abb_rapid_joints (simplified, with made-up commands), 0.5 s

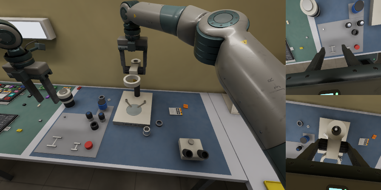R joints 108 -9 -103 45 -67 91 -127, 709 104 244, 1 0 -100, -2 -100 0, 92. L joints 114 72 -101 114 101 -98 41, 495 445 213, 0 0 -100, -1 -100 0, 61. Torso joints 600. Base. Camera 140 11 579, 75 7 -66, 9 -100 0
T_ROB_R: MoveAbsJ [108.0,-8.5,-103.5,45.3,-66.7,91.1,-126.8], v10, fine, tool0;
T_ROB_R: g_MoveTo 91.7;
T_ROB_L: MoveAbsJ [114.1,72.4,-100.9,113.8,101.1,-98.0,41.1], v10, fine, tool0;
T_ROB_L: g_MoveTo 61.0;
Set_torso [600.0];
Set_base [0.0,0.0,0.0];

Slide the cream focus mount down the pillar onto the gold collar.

T_ROB_R: MoveAbsJ [103.4,-7.1,-105.2,50.1,-69.6,85.7,-124.2], v150, fine, tool0;
T_ROB_R: g_MoveTo 81.6;
T_ROB_L: MoveAbsJ [114.1,72.4,-100.9,113.9,101.1,-98.0,41.1], v10, fine, tool0;
Set_base [0.0,-0.1,0.0];
